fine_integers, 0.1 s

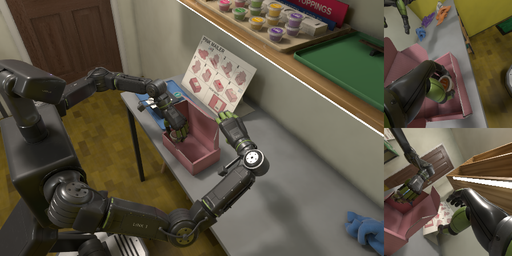R 592 -154 1052, 34 72 -61, -12 68 72, 68, tips 15 5 124, 21 88 125, 4 88 125, -13 89 122, -27 89 109. L 486 34 902, 0 1 -100, -29 96 1, 31, tips 15 -25 124, 21 -68 125, 4 -72 125, -12 -69 122, -27 -68 109. Base. Camera 89 -751 1775, 38 62 -68, 85 -52 0
59224,-15413,105157,358,25333,11322,6800,1479,514,12396,2145,8814,12516,356,8814,12491,-1253,8875,12151,-2725,8913,10921,48647,3403,90216,4615,-31048,-150,3061,1470,-2460,12355,2130,-6797,12454,448,-7246,12505,-1236,-6906,12171,-2704,-6820,10937,0,0,0

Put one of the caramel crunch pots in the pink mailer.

59208,-15471,105148,355,25325,11340,6833,1488,496,12395,2141,8834,12515,359,8833,12493,-1250,8894,12151,-2768,9075,10912,49208,2456,86673,4159,-31176,-78,1573,1356,-3459,12155,2033,-6382,12383,408,-6730,12410,-1257,-6665,12089,-2708,-6804,10936,1,-1,2
